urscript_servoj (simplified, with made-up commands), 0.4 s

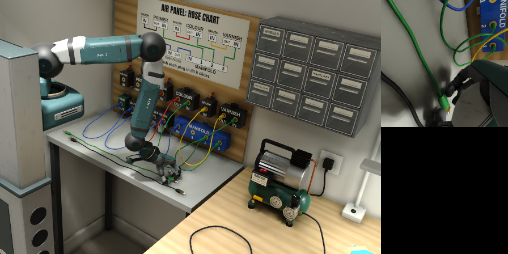R joints 43 74 119 -62 -51, 381 -322 0, -5 -59 -80, 100 -8 0, 13, tips 17 27 106, 17 67 107, 6 43 74. Torso joints 770. Camera -746 -1068 897, 77 47 -43, 56 -82 10
servoj([0.7510, 1.2897, 2.0683, -1.0884, -0.8875])
rq_move(220)
set_thumb([0.017, 0.027, 0.106])
set_index([0.017, 0.067, 0.107])
set_middle([0.006, 0.043, 0.074])
set_torso([0.770])

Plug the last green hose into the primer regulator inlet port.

servoj([0.7573, 1.2131, 2.1445, -1.0886, -0.8917])
rq_move(240)
set_thumb([0.017, 0.033, 0.104])
set_index([0.018, 0.061, 0.106])
set_middle([0.006, 0.043, 0.071])
